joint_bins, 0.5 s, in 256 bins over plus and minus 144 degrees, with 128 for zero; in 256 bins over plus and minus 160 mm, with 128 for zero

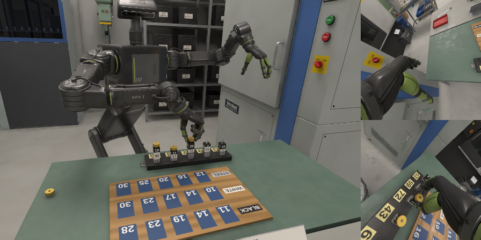R joints 74 41 -81 103 84 -55 -11, 467 -63 111, 1 -1 -100, 35 94 0, 18, tips 14 30 124, 24 63 125, 6 63 124, -9 40 58, -21 40 53. L joints 93 65 -62 103 76 -90 35, 501 330 336, 0 0 -100, -100 0 0, 96, tips 15 12 123, 21 -106 124, 4 -106 125, -13 -107 122, -28 -104 102. Torso joints 352. Base. Camera 994 -674 480, -65 68 -34, 71 70 3

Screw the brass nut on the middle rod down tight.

125 124 129 139 94 108 188 7 129 127 128 128 128 128 128 129 129 128 130 126 127 129 126 128 128 128 128 128 128 128 255 128 128 128 128 128 128 128 128 128 128 128 128 128 128 128 128 128 128 128
